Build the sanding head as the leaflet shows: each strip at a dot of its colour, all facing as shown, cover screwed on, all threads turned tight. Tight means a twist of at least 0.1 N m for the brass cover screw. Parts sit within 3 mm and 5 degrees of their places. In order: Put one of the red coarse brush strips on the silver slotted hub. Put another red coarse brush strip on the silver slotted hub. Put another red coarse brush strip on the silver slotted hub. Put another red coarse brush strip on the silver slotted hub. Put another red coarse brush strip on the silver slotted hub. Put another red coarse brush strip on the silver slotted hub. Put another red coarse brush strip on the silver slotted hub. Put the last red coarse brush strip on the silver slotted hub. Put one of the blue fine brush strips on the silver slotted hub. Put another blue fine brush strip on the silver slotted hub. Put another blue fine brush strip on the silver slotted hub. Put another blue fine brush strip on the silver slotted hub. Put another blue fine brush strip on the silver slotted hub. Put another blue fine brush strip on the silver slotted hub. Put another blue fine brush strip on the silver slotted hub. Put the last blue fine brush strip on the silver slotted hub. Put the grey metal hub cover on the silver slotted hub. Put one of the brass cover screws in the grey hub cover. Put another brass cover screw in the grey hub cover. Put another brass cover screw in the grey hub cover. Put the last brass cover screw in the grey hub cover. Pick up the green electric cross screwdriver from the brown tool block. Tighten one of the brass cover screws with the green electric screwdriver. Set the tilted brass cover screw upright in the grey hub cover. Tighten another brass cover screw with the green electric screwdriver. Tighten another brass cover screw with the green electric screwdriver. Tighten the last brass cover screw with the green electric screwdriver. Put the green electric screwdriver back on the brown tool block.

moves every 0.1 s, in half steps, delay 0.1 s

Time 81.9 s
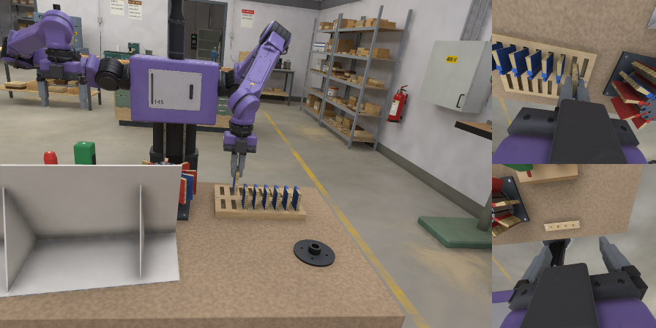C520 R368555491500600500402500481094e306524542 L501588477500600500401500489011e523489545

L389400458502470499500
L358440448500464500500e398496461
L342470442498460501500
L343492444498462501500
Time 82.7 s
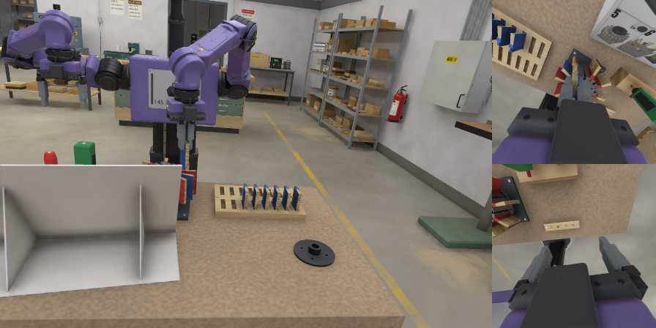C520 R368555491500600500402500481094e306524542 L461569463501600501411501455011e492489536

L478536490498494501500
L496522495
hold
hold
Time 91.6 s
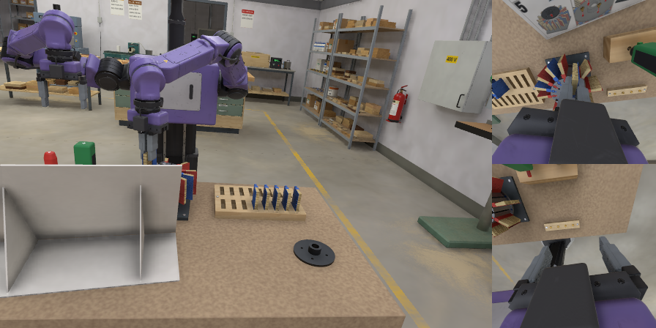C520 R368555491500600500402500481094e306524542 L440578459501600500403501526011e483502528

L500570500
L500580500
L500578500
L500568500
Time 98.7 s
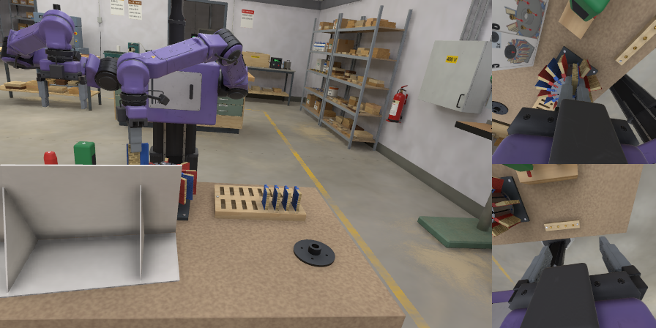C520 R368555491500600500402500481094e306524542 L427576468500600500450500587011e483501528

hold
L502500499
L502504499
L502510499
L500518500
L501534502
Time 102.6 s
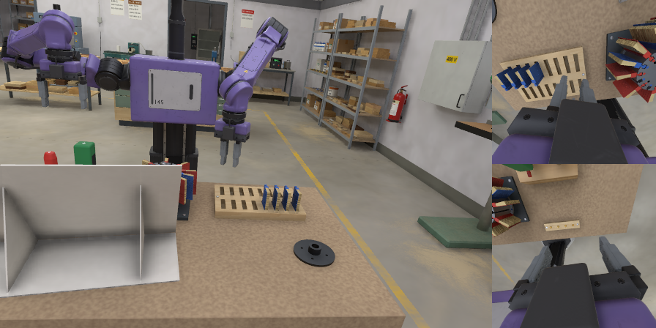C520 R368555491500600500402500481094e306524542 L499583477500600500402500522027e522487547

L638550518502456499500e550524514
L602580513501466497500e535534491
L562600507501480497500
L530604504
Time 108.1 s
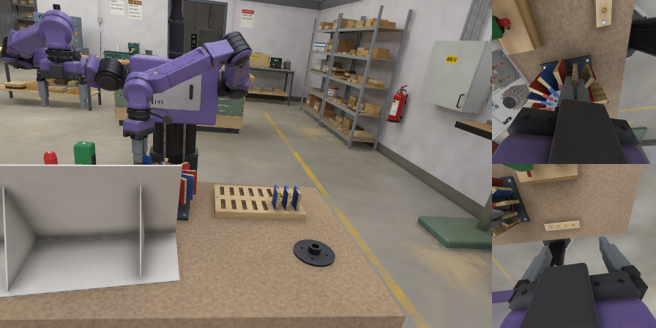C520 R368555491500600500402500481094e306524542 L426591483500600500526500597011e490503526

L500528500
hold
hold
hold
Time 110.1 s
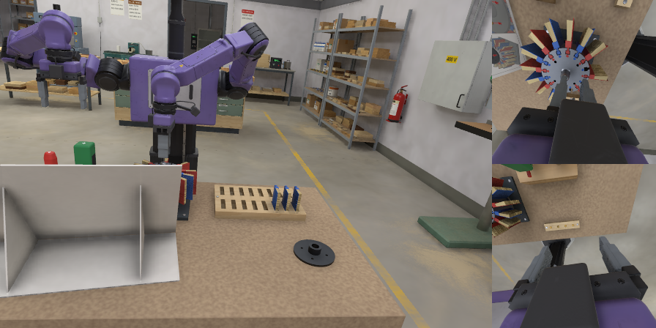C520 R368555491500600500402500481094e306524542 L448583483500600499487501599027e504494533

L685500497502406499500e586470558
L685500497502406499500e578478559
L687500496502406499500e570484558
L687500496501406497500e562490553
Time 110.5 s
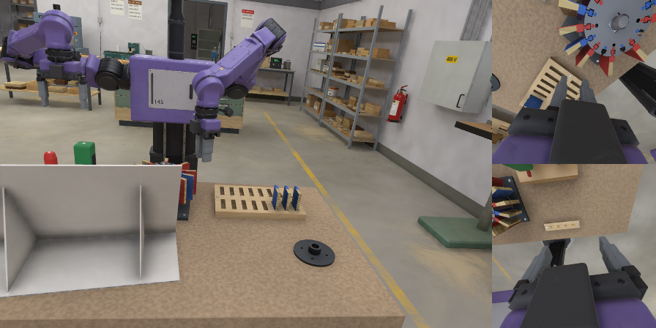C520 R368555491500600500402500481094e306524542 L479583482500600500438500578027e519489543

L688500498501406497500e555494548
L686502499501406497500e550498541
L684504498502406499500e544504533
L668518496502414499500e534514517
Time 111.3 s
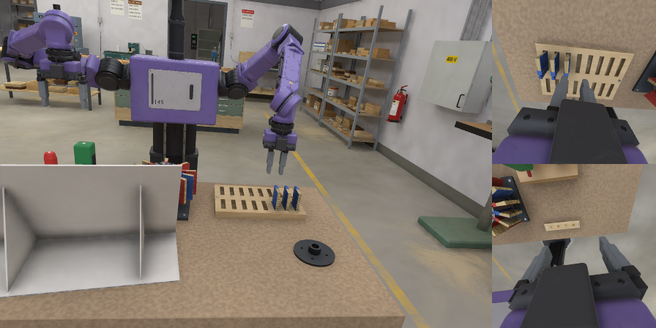C520 R369555491500600500402500481094e306524542 L532590481499600501400499495027e535491553

L520596500
L504574500499498498500
L502552499
L500528500
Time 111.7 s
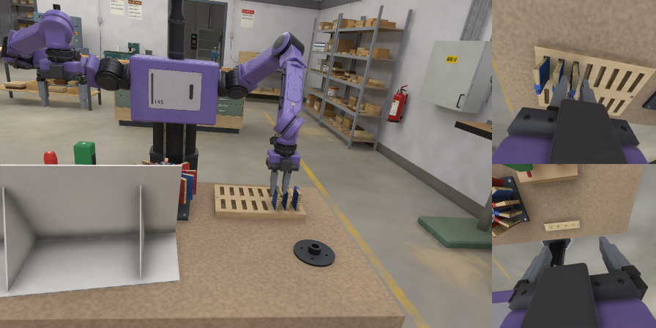C520 R369555491500600500402500481094e306524542 L536605481500600501400500490027e536498547

hold
hold
hold
hold
L500498500500500500473
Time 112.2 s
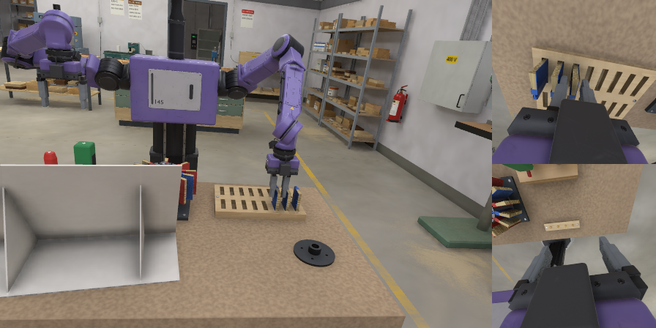C520 R368555491500600500402500481094e306524542 L536607481500600501401500490027e536499546

hold
hold
L500500500
L500488500
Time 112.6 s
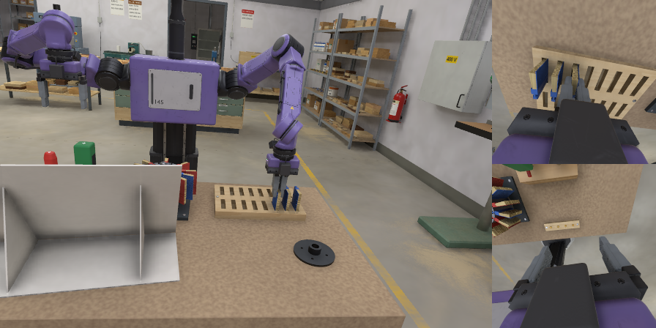C520 R368555491500600500402500481094e306524542 L536607481500600501401500490011e536499546

L500464500
L500422500
L498376501e497450552
L484346503500512500500e495442562
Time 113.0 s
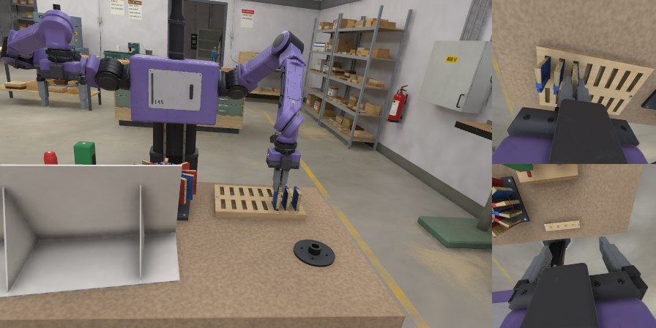C520 R369555491500600500402500481094e306524542 L536600481500600501401500490011e536497548

L459338507500530500500e491442561
L424358512502560499500e486452552
L383392518502590499500
L350432522503616501500
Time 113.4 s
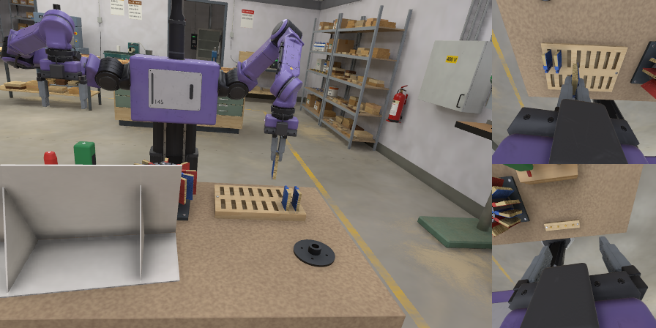C520 R369555491500600500402500481094e306524542 L528575482501600500401501510011e534487558

L331464524501632502500
L321486527501638502500e488504479
L319496527501642502500e483510464
L317500528501642502500e475514450
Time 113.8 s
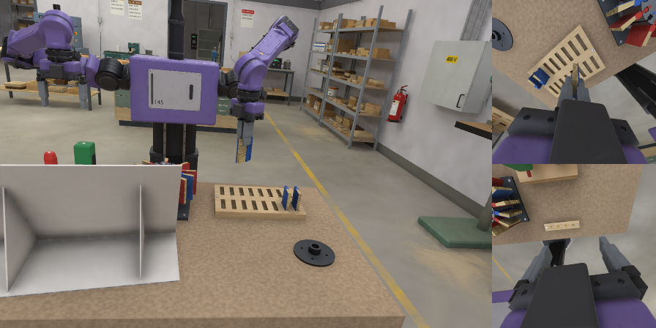C520 R368555491500600500402500481094e306524542 L501568486501600500433501574011e532484559

L317500528501642502500e464518440
L315500529501642502500e454522433
L315500529501642502500
L319500527502640504500
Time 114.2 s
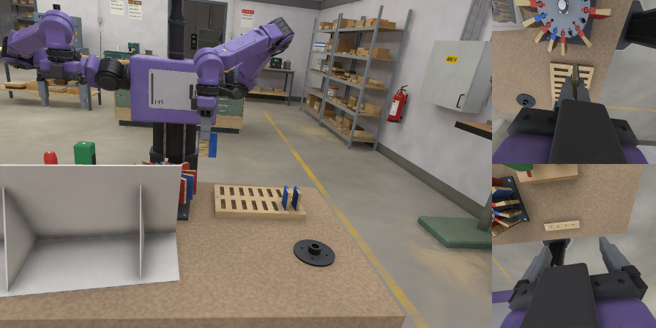C520 R368555491500600500402500481094e306524542 L471568490502600500508500600011e526487550

L327502526502634504500
L348512523500618504500
L378528521500594504500e440544440
L416538514499564503500
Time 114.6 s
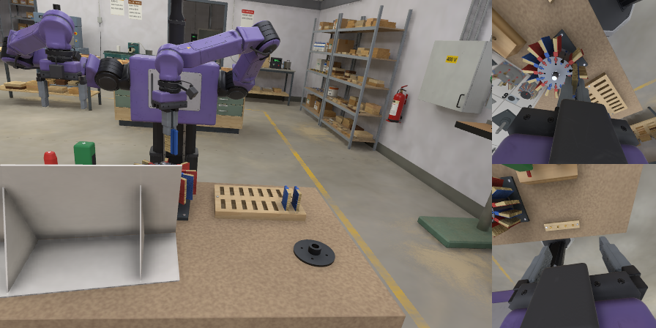C520 R368555491500600500402500481094e306524542 L444569494501600500573499568011e513491538

L453540508501536502500
L480530505
L493518503501506502500
hold
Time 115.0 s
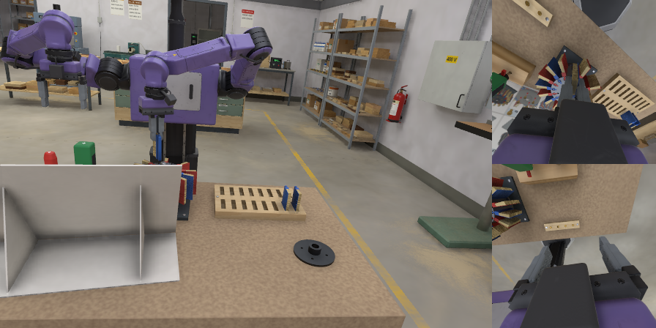C520 R368555491500600500402500481094e306524542 L435575495500600500586500551011e507497532

hold
hold
hold
L502502499498500501500
L502504499
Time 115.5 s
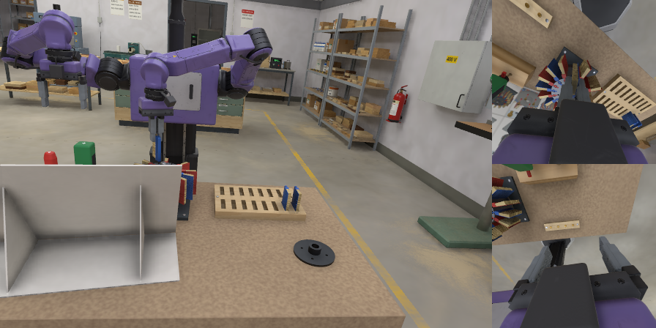C520 R368555491500600500402500481094e306524542 L435576495500600500586500550011e508497531

L502510499
L500518500
L500534500
L500550500
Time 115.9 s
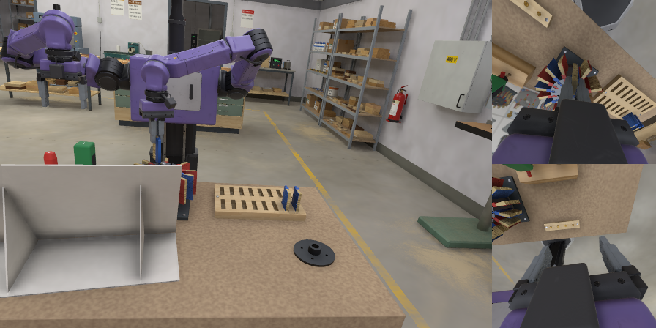C520 R368555491500600500402500481094e306524542 L435578495500600500586501550011e508498531

L500570500
L500582500e494538477
L500578500e492540477
L500566500e494534481
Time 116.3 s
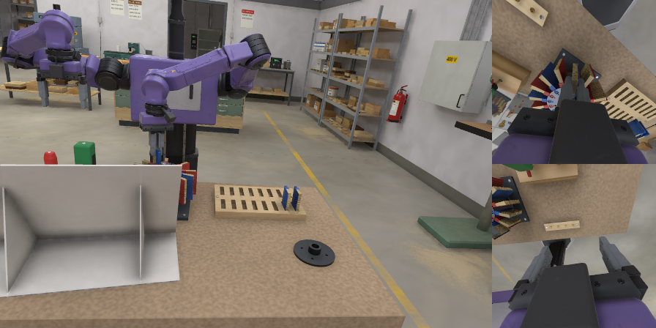C520 R368555491500600500402500481094e306524542 L435589495500600500586500550011e506502528

L500546500
L500528500
hold
hold
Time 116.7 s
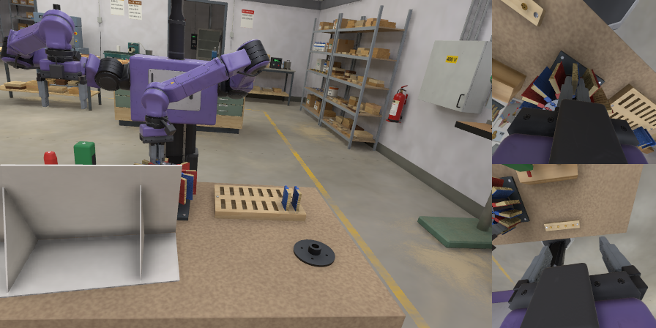C520 R368555491500600500402500481094e306524542 L435597495500600500586500550011e506507526

hold
hold
L500500500500500500510
L500500500500500500504
hold
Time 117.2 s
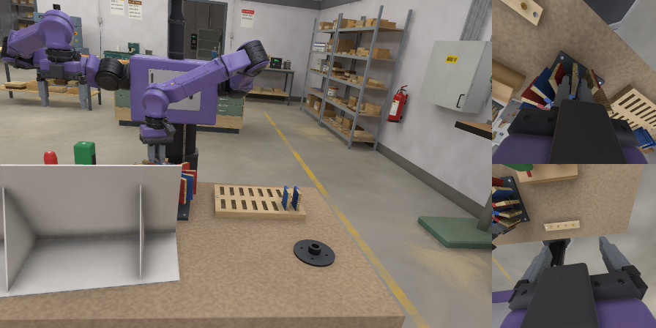C520 R368555491500600500402500481094e306524542 L435597495500600500586500550021e505507526

hold
L501488502
L501466502
L500440500
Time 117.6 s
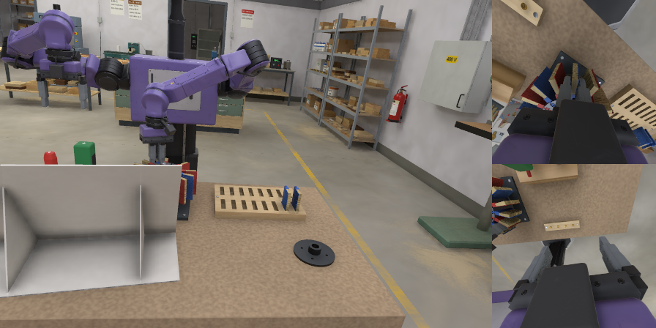C520 R368555491500600500402500481094e306524542 L435596495500600500586500550015e505507526

L500424500
L511430499500492500500
L531450497500478500500e528474522
L567474492500452500500e546474529
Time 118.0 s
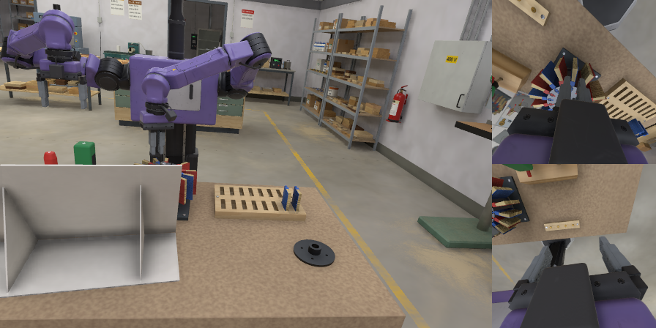C520 R368555491500600500402500481094e306524542 L436585495499600499585501552015e507501529

L608490486500424500500e565472541
L643496481502398499512e580466556
L667498481502382499500e584466565
L680500480502374499500e581468571
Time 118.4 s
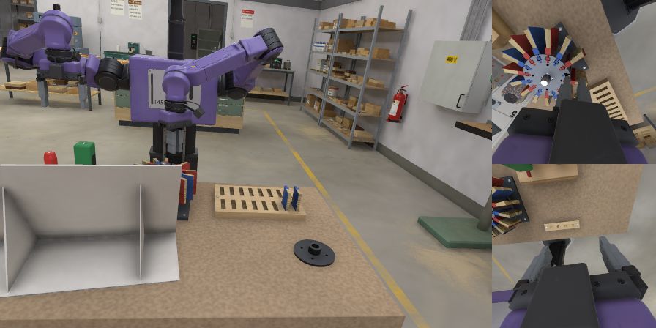C520 R368555491500600500402500481094e306524542 L454583493500600499555501584026e517496535

L683500478501370497500e573472572
L683500478501368497500e563478570
L683500478501368497500e554484565
L683500478501368497500
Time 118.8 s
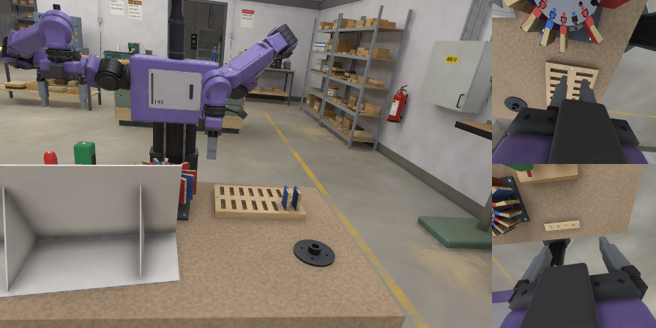C520 R368555491500600500402500481094e306524542 L484583489500600500483500599027e530492547

L685500477501368497500
L685500477501368497500
L685502477501368497500e521500526
L675510479501374497500
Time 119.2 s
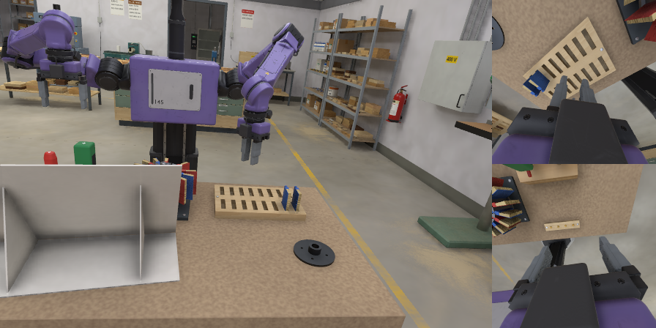C520 R368555491500600500402500481094e306524542 L514583486500600501420500560027e536490556

L658526481501386497500
L627552484499410498500
L589582488499436498500
L554600493499462498500
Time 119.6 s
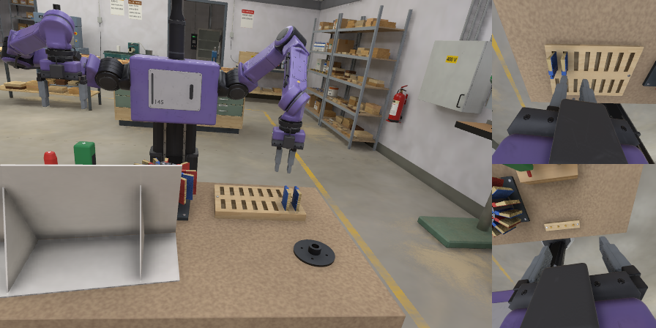C520 R369555491500600500402500481094e306524542 L539588483499600501400499502027e539492556

L527602496e509546461
L511586499e508540470
L504562498e505530478
L500538500e502518486
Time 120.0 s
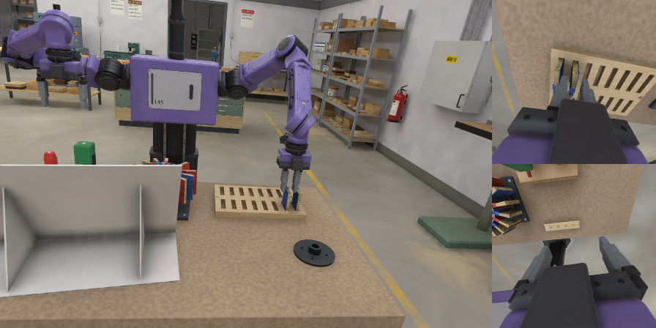C520 R369555491500600500402500481094e306524542 L544604482500600501401500490027e540499550

hold
hold
hold
hold
L502500499500500500473
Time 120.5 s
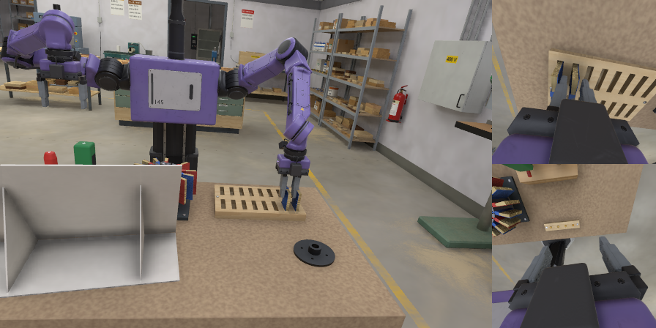C520 R368555491500600500402500481094e306524542 L544607482500600501401500490027e541502548

hold
L500500500
hold
L500486500
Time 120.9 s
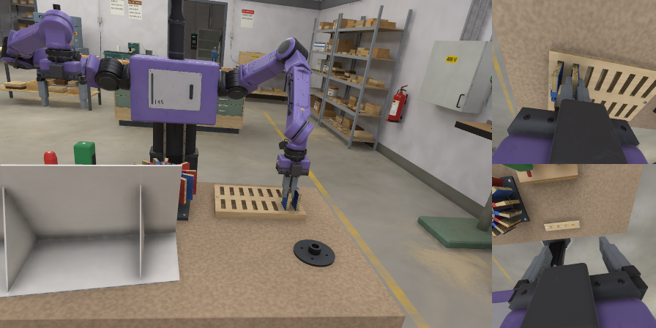C520 R368555491500600500402500481094e306524542 L544607482500600501401500490011e541502548

L500464500
L500422500
L498378501
L487346501500512500500e490442555
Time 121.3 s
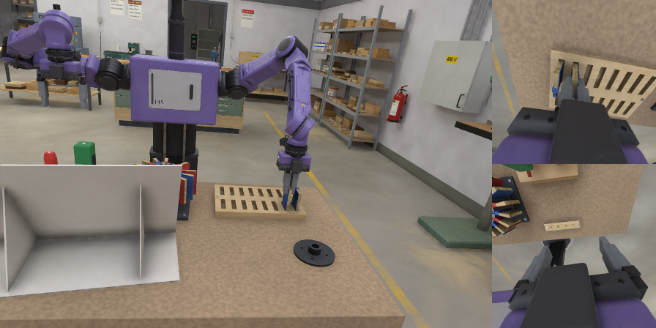C520 R369555491500600500402500481094e306524542 L544602482500600501401500490011e540499550

L472338506502530499500e491446557
L445358510502558499500
L418392513502588499500
L394432518503614501500
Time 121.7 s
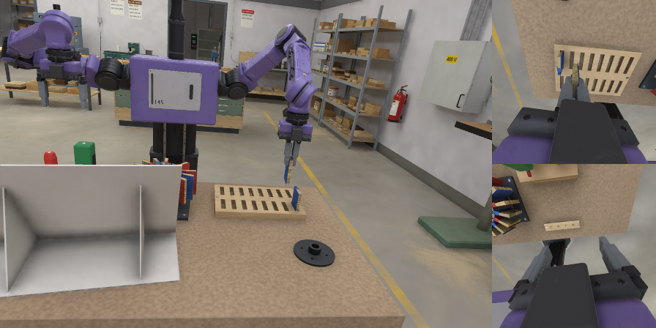C520 R368555491500600500402500481094e306524542 L540577483501600500400501504011e539490560

L379464520503630501500e511502515
L371486521501638502500
L369496522501640502500
L371498521499640503500
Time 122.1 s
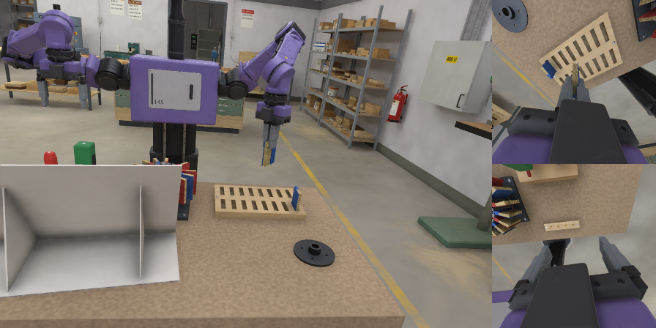C520 R368555491500600500402500481094e306524542 L522569486501600501426500567011e539488563

L371498521499640503500e504518474
L369500522499640503500e499522465
L369500522501640502500e492522458
L369500522501638502500e484522450
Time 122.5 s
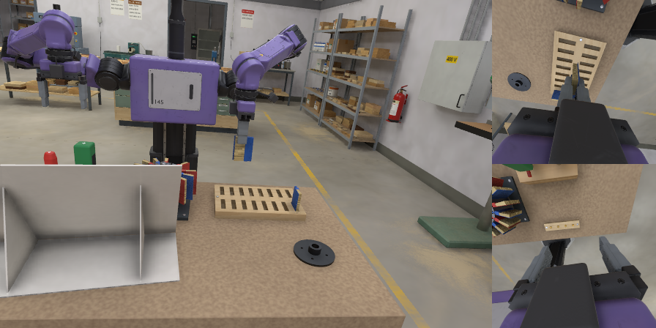C520 R368555491500600500402500481094e306524542 L500568489501600500498500600011e540491559

L369500522501638502500e475522445
L369500522501638502500e468522440
L369500522501640502500e462524436
L373500520501636502500e457528434
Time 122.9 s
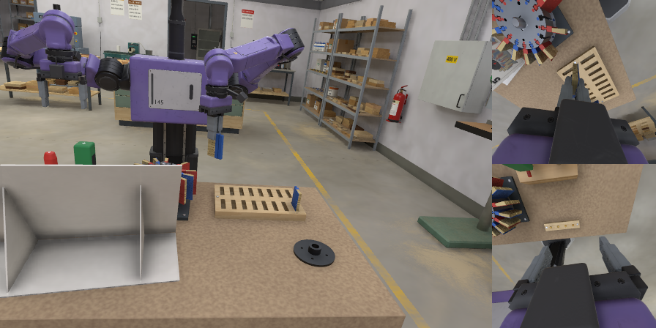C520 R369555491500600500402500481094e306524542 L479568492501600500571499571011e536494550

L378502521501632502500
L392512518499614503500
L414528515499590503500
L443538510501562502500
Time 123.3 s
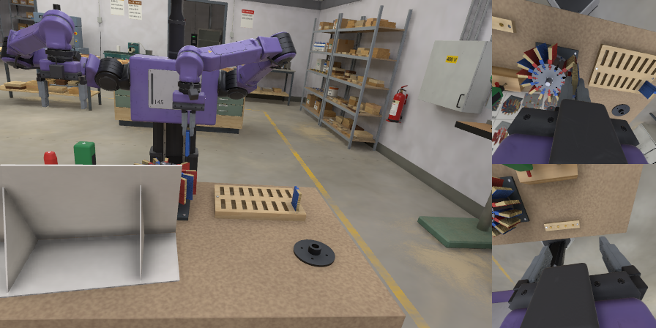C520 R368555491500600500402500481094e306524542 L458569496501600500600499502011e528499540

L469540505501534502500
L486530502
hold
hold
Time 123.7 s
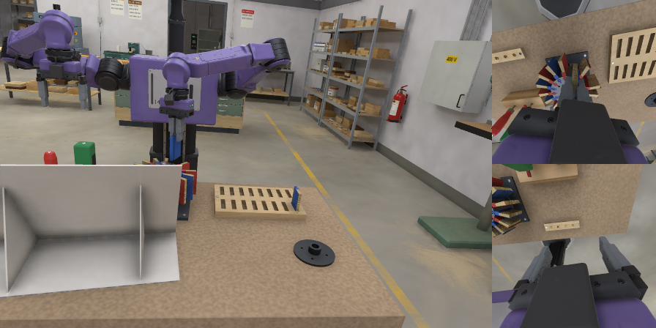C520 R368555491500600500402500481094e306524542 L451575497500600500597500475011e524503534

hold
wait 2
L502502499
L502506499500502500500
L502512499
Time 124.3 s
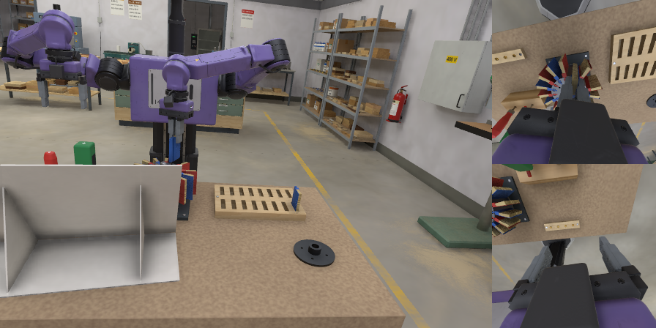C520 R368555491500600500402500481094e306524542 L450576497500600500597500475011e524503534

L500518500
L500534500
L500550500e502528486
L500570500
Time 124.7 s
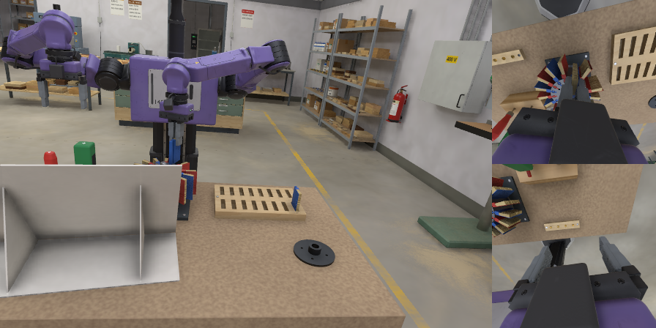C520 R368555491500600500402500481094e306524542 L451578497500600500597500474011e524504533

L500580500
L500578500
L500566500
L500546500
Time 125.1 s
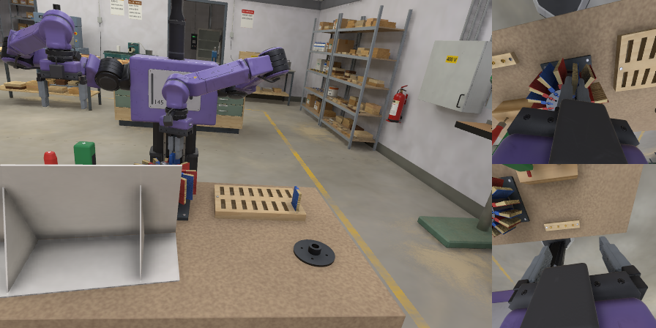C520 R369555491500600500402500481094e306524542 L451591497500600500597500474011e523511530

L500528500
hold
hold
hold
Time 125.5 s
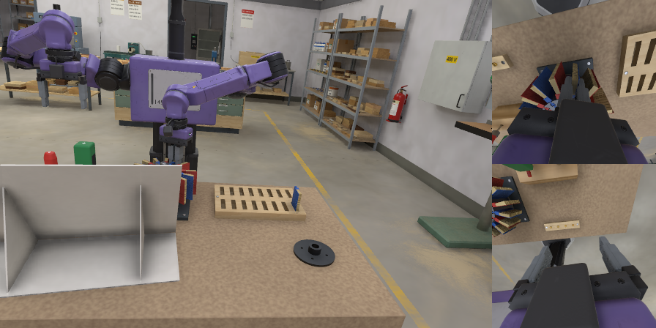C520 R368555491500600500402500481094e306524542 L451597497500600500597500474011e523513529

hold
L500500500500500500510
L500500500500500500504
hold
hold
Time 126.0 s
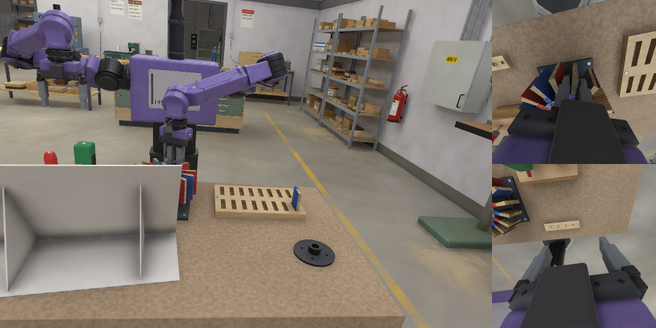C520 R368555491500600500402500481094e306524542 L451597497500600500597500474015e523513528

L500488500
L500466500e508488507
L500442500e508478514
L501426502
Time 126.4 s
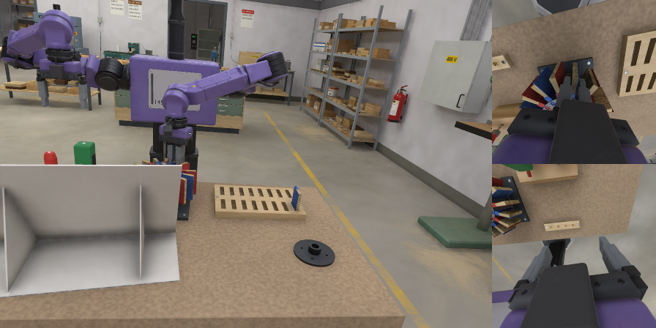C520 R368555491500600500402500481094e306524542 L451595497500600500597500474015e523513529

L509430500500492500500
L523450496500478500500
L548474494500454500500
L576490489500426500500
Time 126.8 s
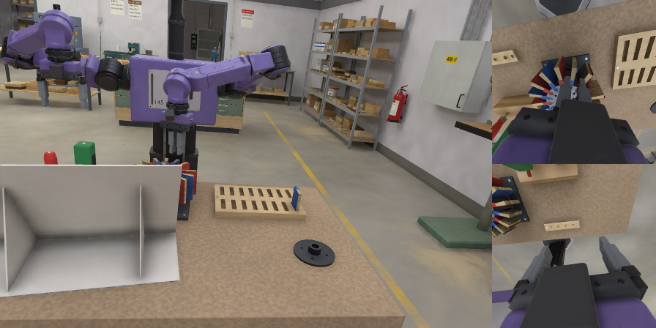C520 R368555491500600500402500481094e306524542 L452584497500600499598500478015e525507532

L603496486500400500512e556476551
L621498482500382500500e560478559
L630500482500372500500e559480563
L635500482502368499500e551478565
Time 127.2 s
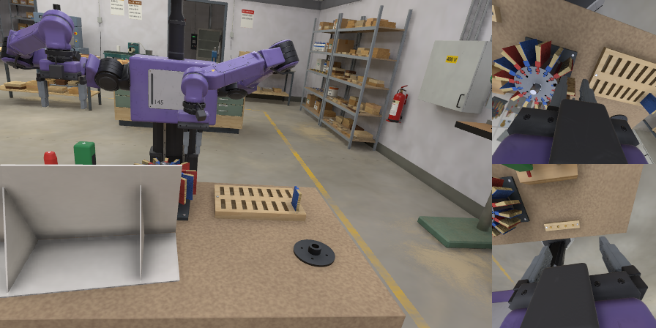C520 R368555491500600500402500481094e306524542 L467583494500600499596501528027e533503540

L635500482502366499500e546480563
L637500482502364499500e538482560
L636500480501364497500e532484556
L637500482501366497500
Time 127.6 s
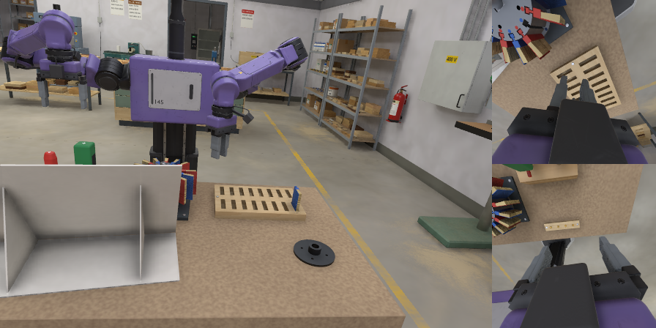C520 R368555491500600500402500481094e306524542 L489583492499600500549501587027e542500551

L637500482501366497500
L636500480501366497500
L636500480501366497500e509488529
L638500479501366497500e505492520
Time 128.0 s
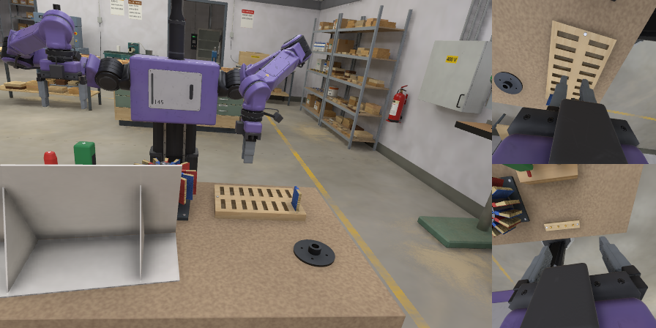C520 R369555491500600500402500481094e306524542 L512583489500600500474500597027e545498559

L639500481501366497500e501492513
L637502482501366497500e495492502
L629510483501374497500e494496492
L613528484499390498500e494506483
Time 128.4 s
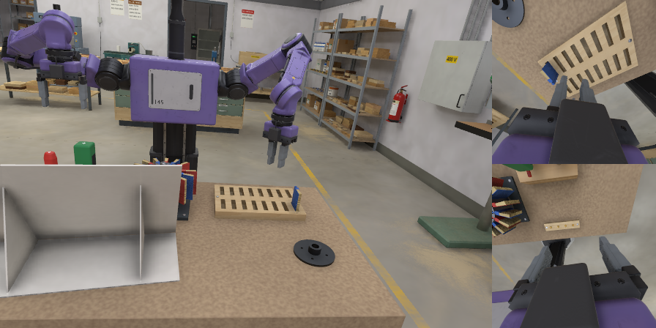C520 R369555491500600500402500481094e306524542 L534583485500600501414499550027e546496562

L589554488499414498500e498518472
L562584491499440498500e502532466
L535598495499464498500e505538463
L516600497
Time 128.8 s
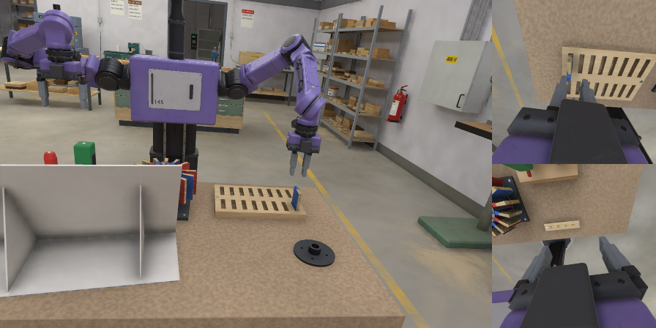C520 R368555491500600500402500481094e306524542 L551590483500600501400500497027e546499558

L504584500
L500560500
L498536501500502500500
hold
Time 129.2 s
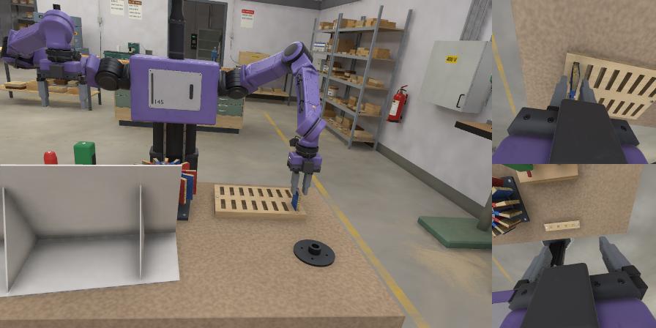C520 R369555491500600500402500481094e306524542 L553605483500600501401500489027e546505553

hold
hold
L498500501
hold
L500500500500500500473
